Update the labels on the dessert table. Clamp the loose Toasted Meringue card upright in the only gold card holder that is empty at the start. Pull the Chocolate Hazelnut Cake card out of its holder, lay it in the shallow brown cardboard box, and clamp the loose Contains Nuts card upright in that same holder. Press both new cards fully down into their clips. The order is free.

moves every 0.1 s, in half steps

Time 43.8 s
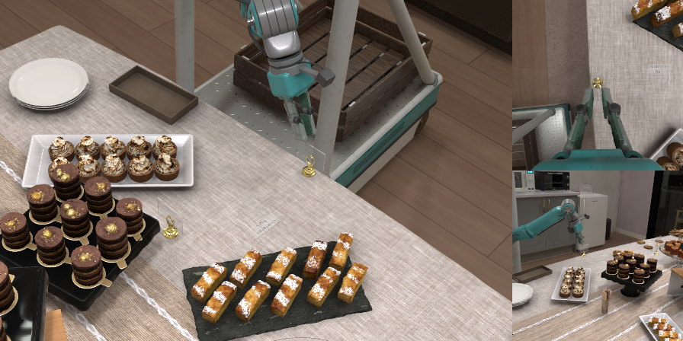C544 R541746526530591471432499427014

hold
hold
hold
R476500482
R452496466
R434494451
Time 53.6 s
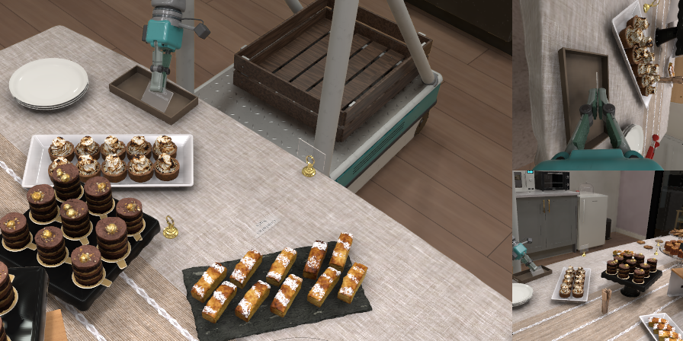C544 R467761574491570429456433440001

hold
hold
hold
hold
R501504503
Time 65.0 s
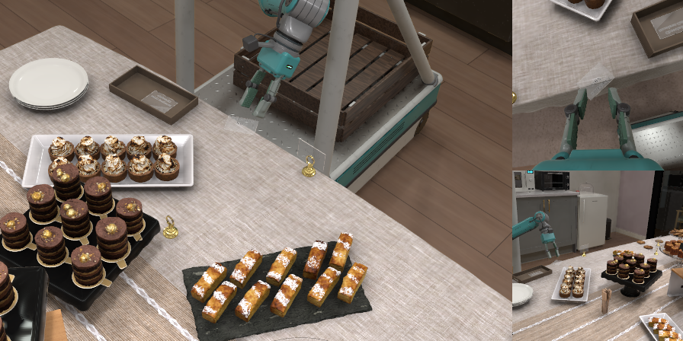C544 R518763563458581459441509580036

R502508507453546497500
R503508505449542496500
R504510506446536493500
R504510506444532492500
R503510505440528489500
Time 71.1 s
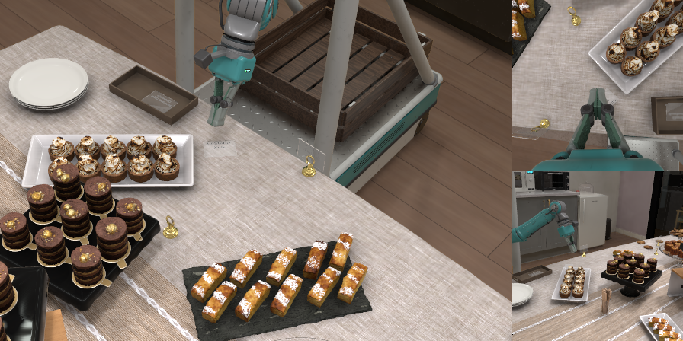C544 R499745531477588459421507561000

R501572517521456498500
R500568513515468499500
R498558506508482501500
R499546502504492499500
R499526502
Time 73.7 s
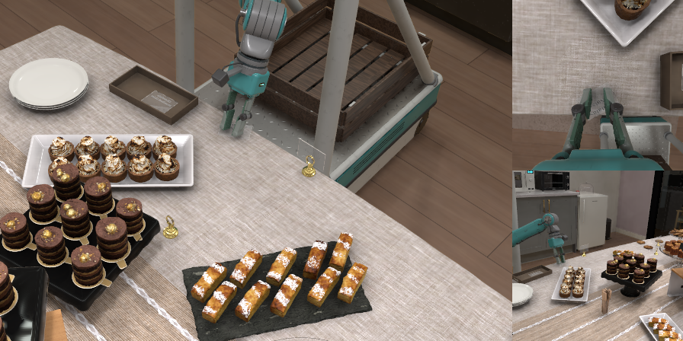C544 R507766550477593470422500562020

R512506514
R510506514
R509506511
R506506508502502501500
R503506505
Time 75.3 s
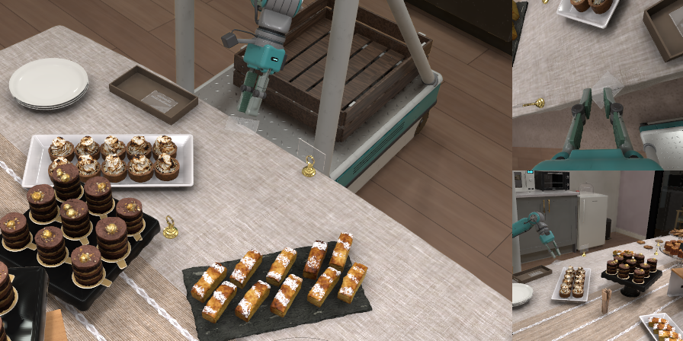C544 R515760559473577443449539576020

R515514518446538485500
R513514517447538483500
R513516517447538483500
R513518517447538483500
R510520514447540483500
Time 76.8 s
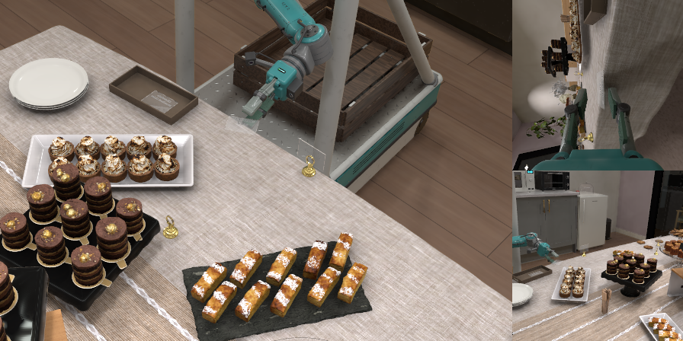C544 R516768561441526424506596527036

R492504491
hold
hold
R498502499500500500464
hold
hold
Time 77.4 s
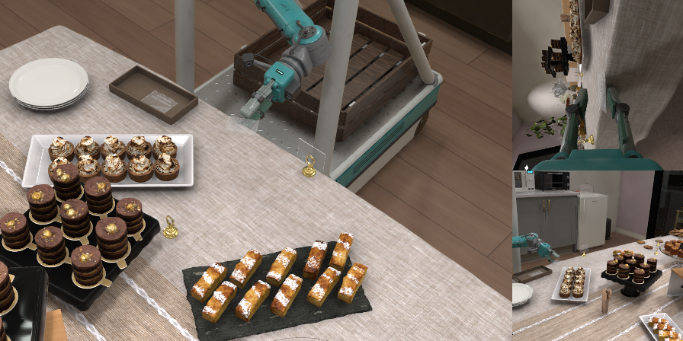C544 R515768560441525424506596527028

hold
hold
hold
hold
hold
R497474495504500501500
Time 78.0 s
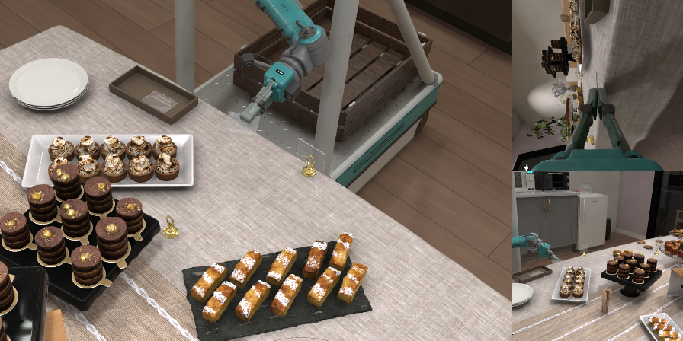C544 R515768560441525424506596527001

R495444490511500504500
R488426479527498509500
R479422466543494516500
R476432457553490517500
R475450454558486516500
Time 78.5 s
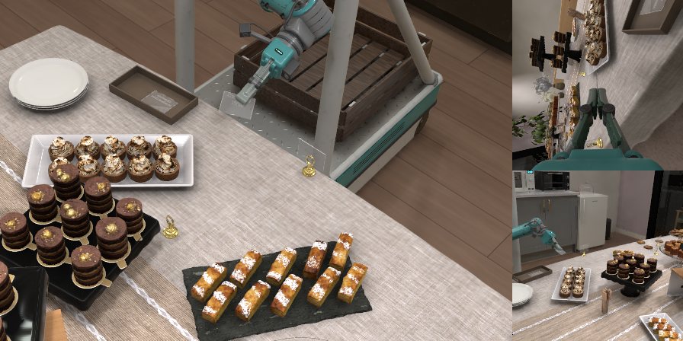C544 R512749553441541431495584554001

R473464452560480515500
R473472452559474513500
R473480452556468509500
R472484449554464509500
R472488449551458506500
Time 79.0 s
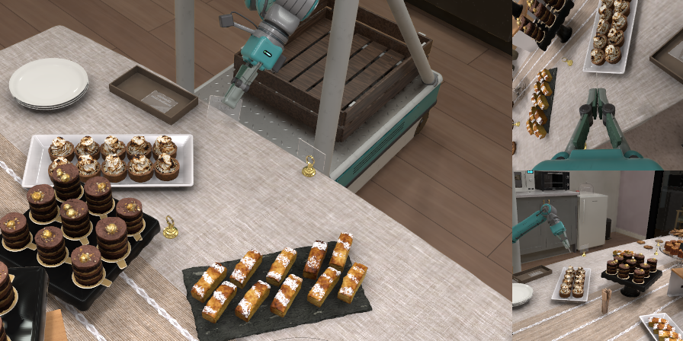C544 R505741541449565444471548583001

R474490450547454503500
R472494449542450501500
R472496449536448499500
R472498449531444495500
R472500449527442494500
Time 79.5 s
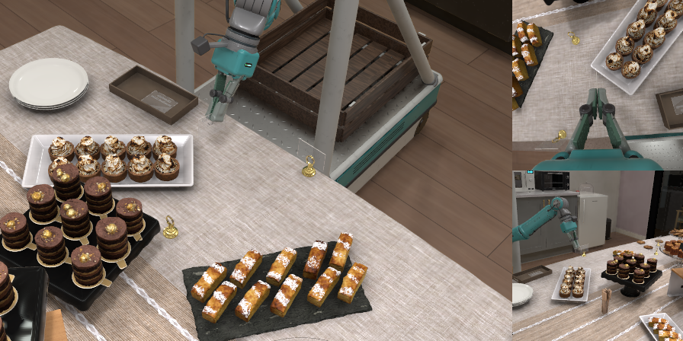C544 R498739526473586457429513569001

R472502449521440494500
R472504449514438494500
R471506447506436494500
R471506447501436492500
R471508447496436492500
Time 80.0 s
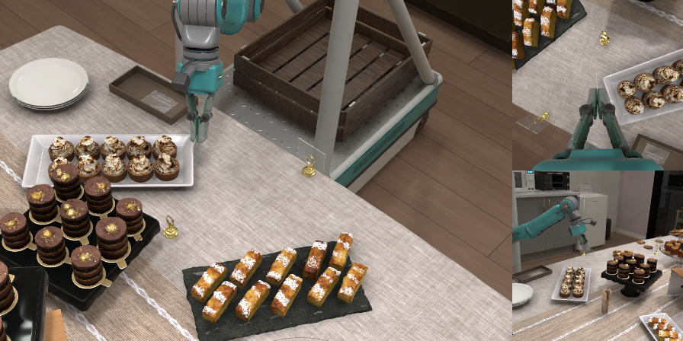C544 R491739512503592461403512520001

R471510447492436493500
R471510447485438493500
R471512447479440493500
R470516444475440494500
R468518443470444497500
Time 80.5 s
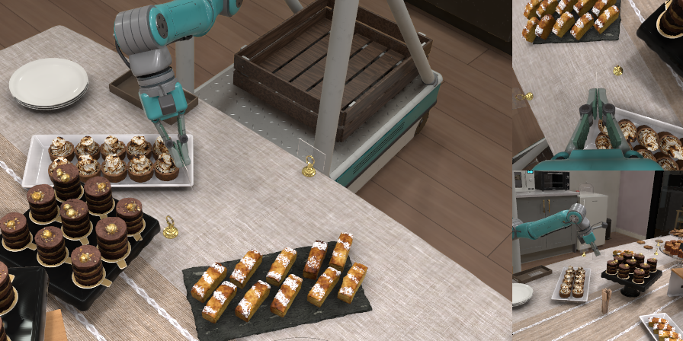C544 R483741497533585459410515460001

R466520443467450498500
R465524445467456498500
R468524454475468498500
R475524467485482501500
R487516481493494502500
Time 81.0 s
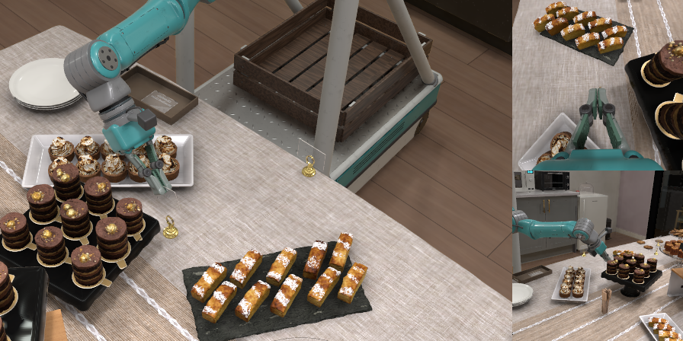C544 R475746485550574454430503429001

R494510492
hold
R499506497500500500500
R501506498
R503512497
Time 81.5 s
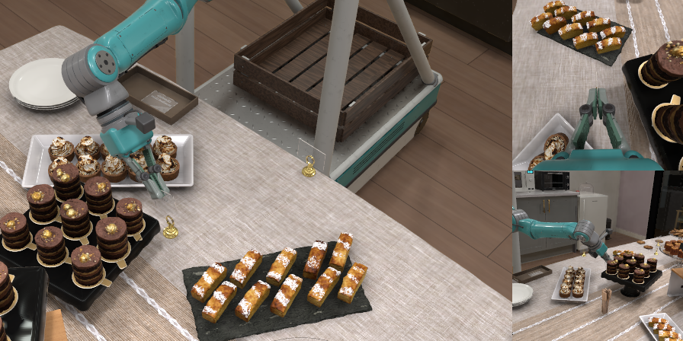C544 R475746484550573454430502428001

R503520497
R503520497
R501516496
hold
hold
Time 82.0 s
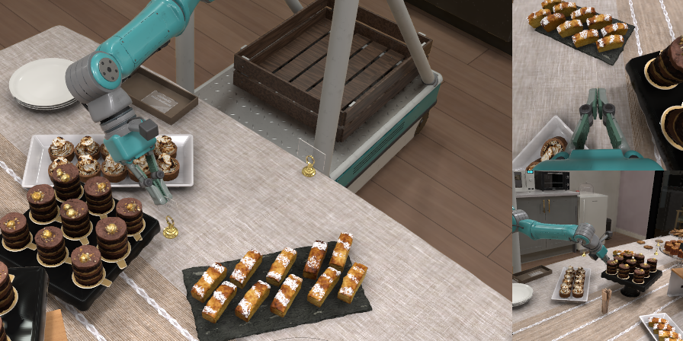C544 R476750483550573454430502428001

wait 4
R497504497
hold
hold
hold
R499506497
hold
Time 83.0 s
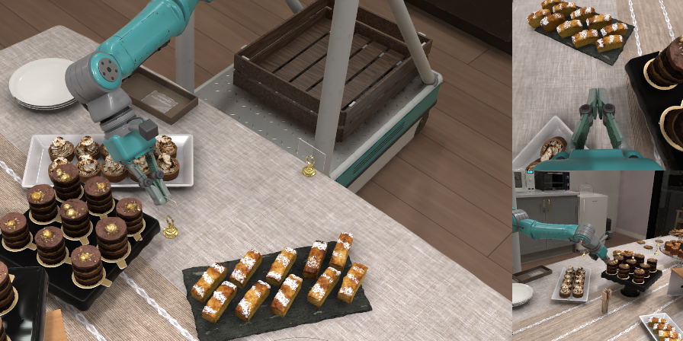C544 R476750483550573454430502428001

R499506497
hold
R499508497
hold
R498508499500498500500
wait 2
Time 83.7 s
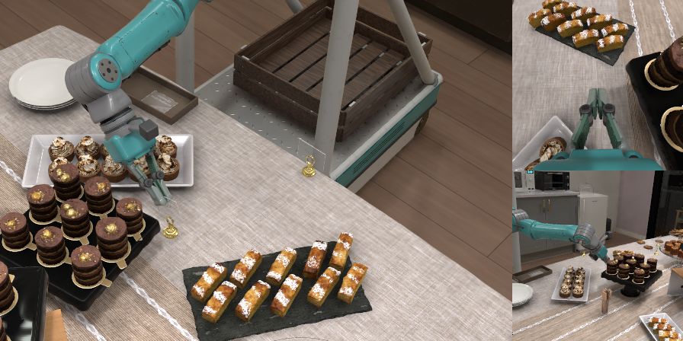C544 R476750483550573454431502428001

R498504499
R498502499
hold
hold
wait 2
R497506497
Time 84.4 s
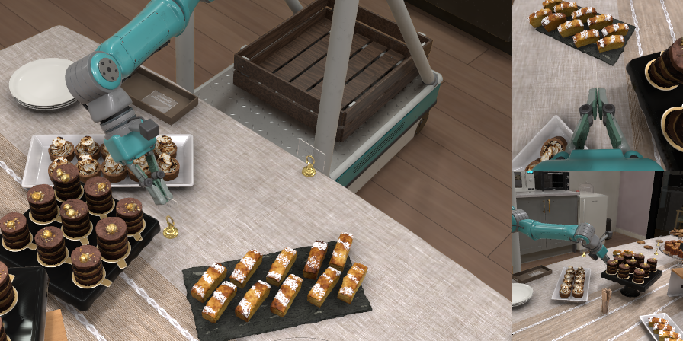C544 R476750484550573454431502428001

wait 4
R499506497
R499508497
R498508499
hold
hold
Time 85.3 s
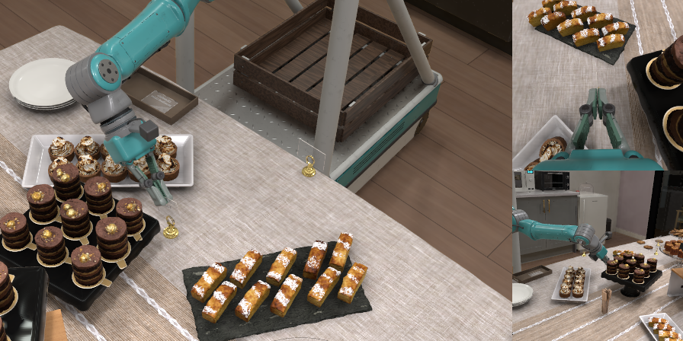C544 R476750484550573454431502428001

R497504497
hold
hold
R499506496503500503500
R500510494506500506500
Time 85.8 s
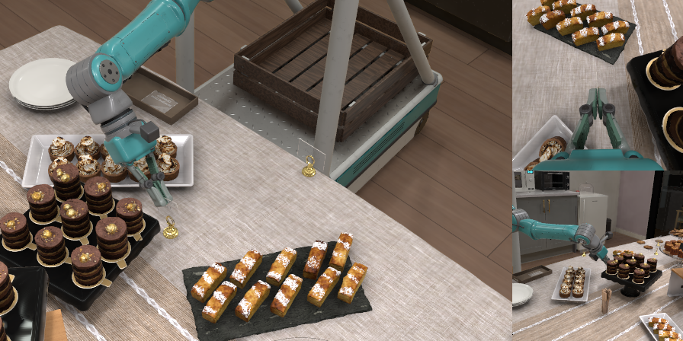C544 R476751483549575455431502428001

R502510494510500509500
R502510494513502512500
R502508494514502515500
R502508494513500517500
R502510494512500516500
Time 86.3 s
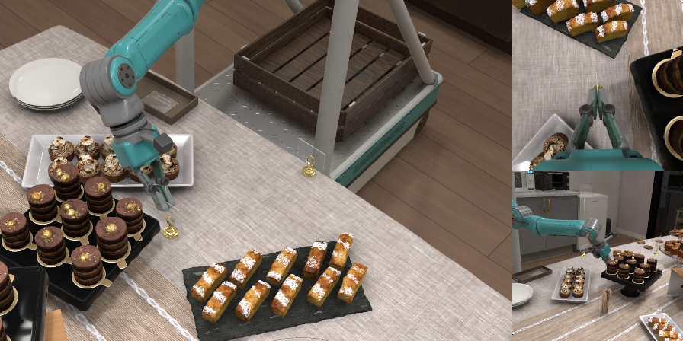C544 R477752482538585464430501428001

R502510494512500516500
R502508494510500514500
R502508494510500509500
R499510497
R499512497
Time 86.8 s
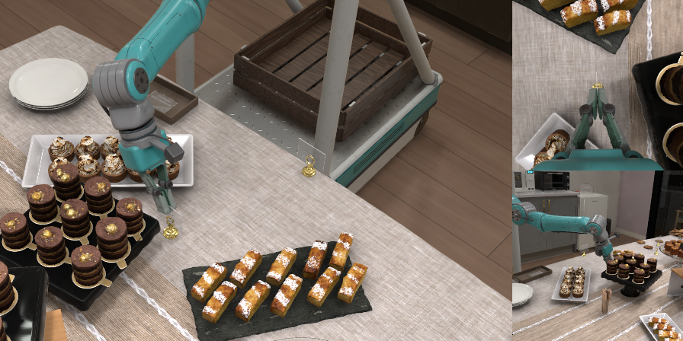C544 R478753482530590470430500429001

R499514497
R499514497
hold
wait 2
R499504497
R499498497
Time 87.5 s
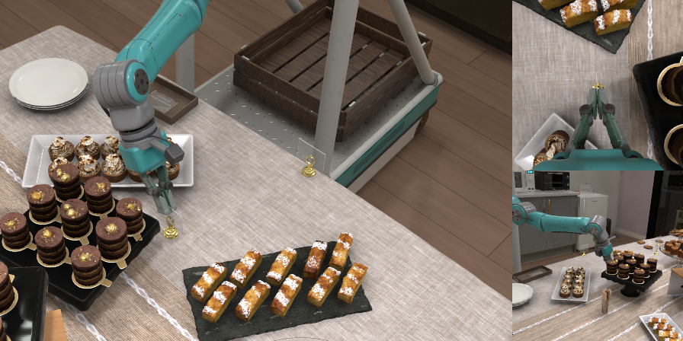C544 R478754482530590470430500429001

R499496497
hold
R497504497500500500500
R497504497
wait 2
R498508499
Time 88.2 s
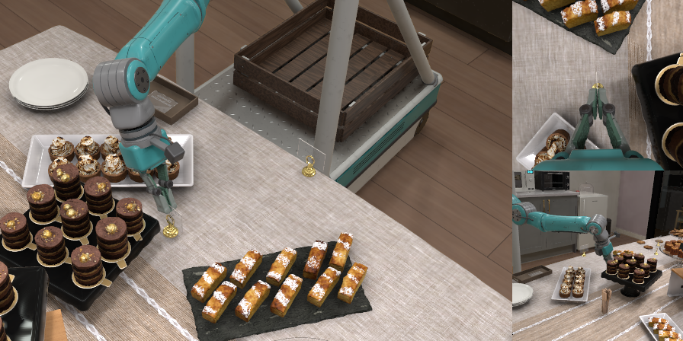C544 R478753482530591470430500429001

R499512497500500500510
R497512497500500500508
R497506497
hold
R496502499
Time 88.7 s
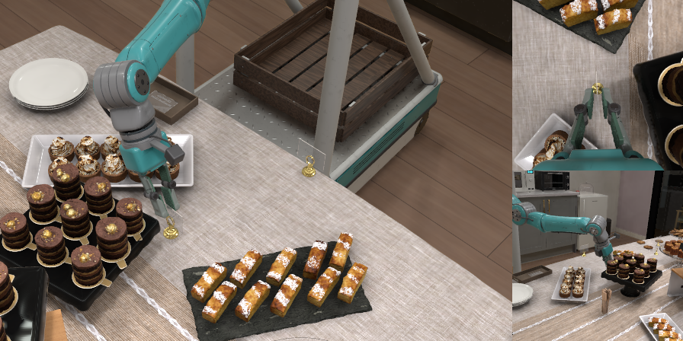C544 R478754482530591470430500429014

R493492502
R490480505
R487468508
R486458512
R492448518
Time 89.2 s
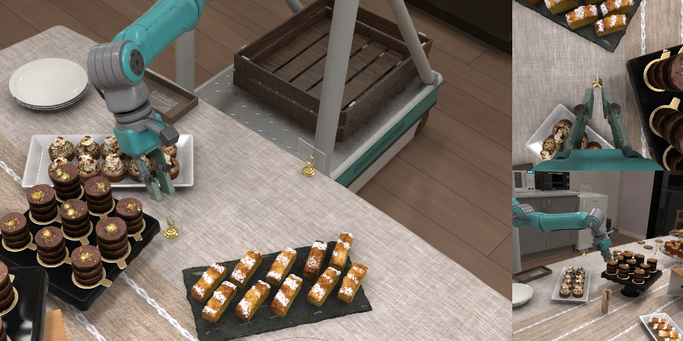C544 R476744485530591470430500429014

R505444523500500500540
R519448527500500500540
R524458529501500498540
R521472526503500499540
R515482518503498499538
